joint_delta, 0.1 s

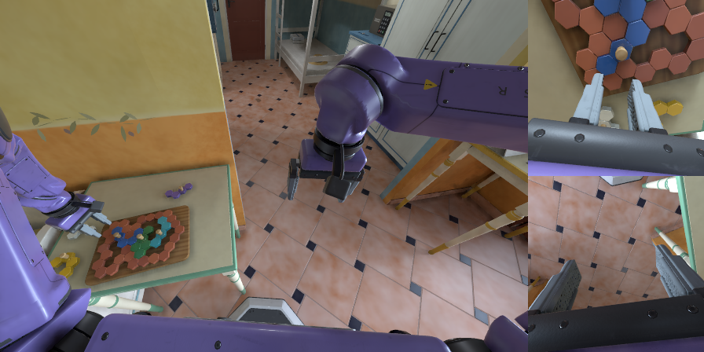R joints 146 38 70 118 102 105 -142, 346 -94 312, 0 0 -100, 0 100 0, 94. L joints 143 12 -48 112 43 -46 22, 338 542 81, 0 0 -100, -99 14 0, 32. Torso joints 705. Base. Camera 127 3 617, 65 4 -76, 6 -100 0

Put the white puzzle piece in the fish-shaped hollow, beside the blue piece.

R500501500501500500500500 L478601485358443443357501 B500500500
